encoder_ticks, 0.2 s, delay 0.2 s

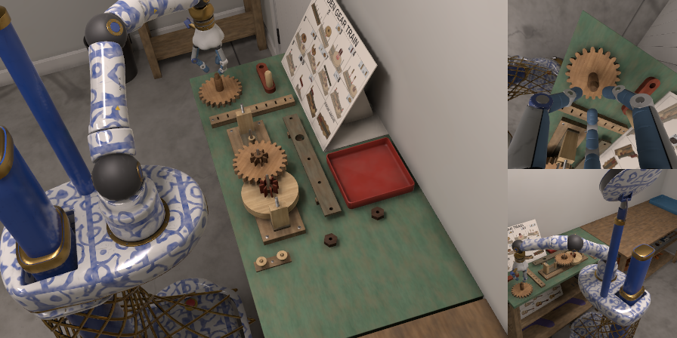R joints -84 53 -48 73 39 71 37, 362 478 954, 0 -1 -100, 100 -3 0, 36, tips 0 -26 147, 23 13 147, -23 13 147. Torso joints 544. Base. Camera 268 -951 2092, 7 66 -75, 96 -25 -13
1092,2654,1500,2873,2488,2854,2468,36,0,-26,147,23,13,147,-23,13,147,544,0,0,2048

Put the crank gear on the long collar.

1100,2666,1512,2871,2497,2840,2466,36,0,-26,147,23,13,147,-23,13,147,544,0,0,2048
